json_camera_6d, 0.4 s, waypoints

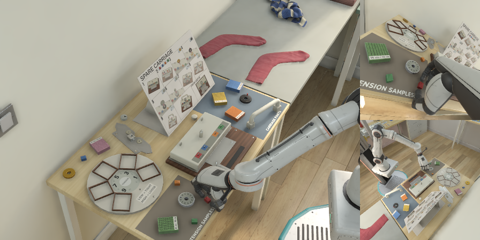R 100 295 1695, -3 71 71, -67 -54 50, 17, tips 24 40 154, 25 93 156, 9 61 106, -14 57 93, -30 56 85. Base. Camera 1391, 1 -72 -70
{"arm": {"position": [0.100, 0.295, 1.695], "rotation": [-0.737, 0.460, -0.495, -0.675, -0.539, 0.505], "gripper": 0.017, "thumb": [0.024, 0.040, 0.154], "index": [0.025, 0.093, 0.156], "middle": [0.009, 0.061, 0.106], "ring": [-0.014, 0.057, 0.093], "little": [-0.030, 0.056, 0.085]}, "base": [0.000, 0.000, 0.000]}

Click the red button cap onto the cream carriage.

{"arm": {"position": [0.101, 0.297, 1.697], "rotation": [-0.738, 0.461, -0.493, -0.674, -0.539, 0.505], "gripper": 0.014, "thumb": [0.024, 0.042, 0.155], "index": [0.024, 0.092, 0.157], "middle": [0.009, 0.062, 0.106], "ring": [-0.014, 0.057, 0.094], "little": [-0.030, 0.056, 0.085]}, "base": [0.000, 0.000, 0.000]}
